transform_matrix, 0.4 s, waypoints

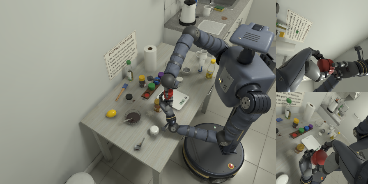R 458 1 1079, 0 0 -100, -42 -91 0, 50, tips 14 14 124, 24 79 125, 6 79 125, -10 43 56, -22 42 51. L 461 3 1046, -28 -24 93, -66 75 0, 42, tips 16 -17 124, 23 -74 125, 6 -74 126, -10 -43 56, -22 -42 51. Base. Camera 644 791 1957, 0 -68 -73, -99 8 -7
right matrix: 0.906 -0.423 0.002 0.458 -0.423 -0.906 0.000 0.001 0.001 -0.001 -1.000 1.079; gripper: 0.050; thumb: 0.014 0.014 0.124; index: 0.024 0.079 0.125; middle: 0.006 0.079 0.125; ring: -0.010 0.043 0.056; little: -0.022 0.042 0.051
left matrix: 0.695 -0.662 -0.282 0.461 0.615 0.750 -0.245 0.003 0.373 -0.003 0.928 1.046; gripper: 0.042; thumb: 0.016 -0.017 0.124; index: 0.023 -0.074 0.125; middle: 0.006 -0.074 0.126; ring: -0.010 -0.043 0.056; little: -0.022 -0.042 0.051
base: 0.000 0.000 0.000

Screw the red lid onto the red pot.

right matrix: 0.906 -0.423 -0.002 0.459 -0.423 -0.906 0.005 0.001 -0.004 -0.004 -1.000 1.079; gripper: 0.058; thumb: 0.014 0.009 0.124; index: 0.024 0.083 0.125; middle: 0.006 0.083 0.126; ring: -0.010 0.043 0.055; little: -0.021 0.041 0.052
left matrix: 0.689 -0.667 -0.283 0.461 0.620 0.745 -0.247 0.002 0.375 -0.005 0.927 1.046; gripper: 0.026; thumb: 0.013 -0.052 0.113; index: 0.023 -0.056 0.121; middle: 0.005 -0.056 0.119; little: -0.021 -0.041 0.051
